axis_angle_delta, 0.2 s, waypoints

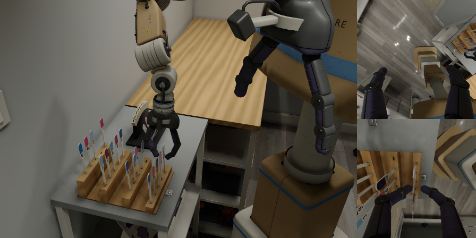R 301 -277 122, 7 7 -99, -70 71 0, 19, tips 0 -18 146, 0 17 146. L 369 178 537, 0 0 -100, 0 -100 0, 126, tips 0 75 146, 0 -74 147. Base. Camera 672 441 770, -43 -72 -54, -87 50 2

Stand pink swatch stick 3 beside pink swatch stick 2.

right position: 0.0 0.0 0.0; gripper: 1.1; thumb: 0.0 0.4 0.0; index: 0.0 -0.4 0.0
left position: 0.0 0.0 0.0
base: 0.0 0.0 0.0
